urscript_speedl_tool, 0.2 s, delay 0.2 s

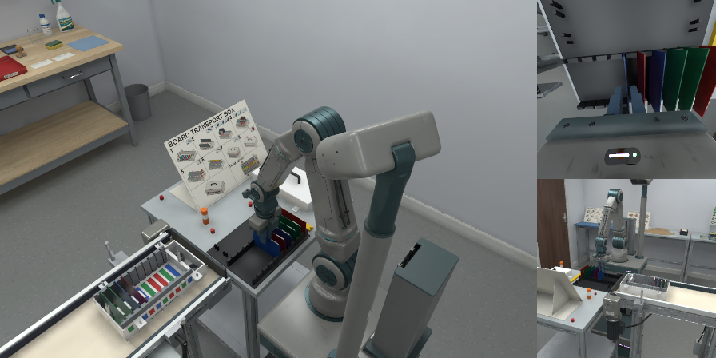R -15 1015 889, 0 100 0, 66 0 75, 15. Base. Camera 1090, 0 65 76, 100 1 0

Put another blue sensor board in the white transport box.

speedl(in_tool([0.000, -0.001, 0.002, 0.00, 0.00, 0.00]), a=5)
rq_move(255)
set_base([0.000, 0.000, 0.00])
